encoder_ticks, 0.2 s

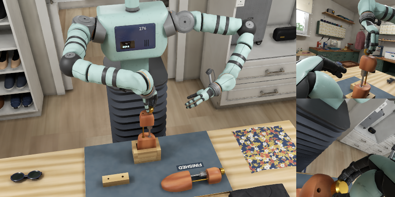R joints 86 31 -73 78 -88 98 69, 419 5 288, 9 -4 -100, -78 62 -10, 20, tips 12 23 104, 20 56 105, 6 57 105. L joints 28 86 -63 118 10 31 92, 336 195 229, -17 -86 -48, -89 34 -29, 80, tips 12 7 104, 18 -86 105, 3 -85 105. Torso joints 436. Base. Camera 1423 -167 1153, -77 13 -62, 17 98 -1
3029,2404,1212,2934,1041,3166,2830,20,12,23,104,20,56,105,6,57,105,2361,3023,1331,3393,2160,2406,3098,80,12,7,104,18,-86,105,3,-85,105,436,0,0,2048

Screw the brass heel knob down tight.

2974,2458,1268,3040,996,3029,3142,6,14,40,99,18,47,103,5,48,102,2293,2962,1421,3425,2271,2275,3037,80,13,6,105,18,-85,106,3,-85,105,436,0,0,2048
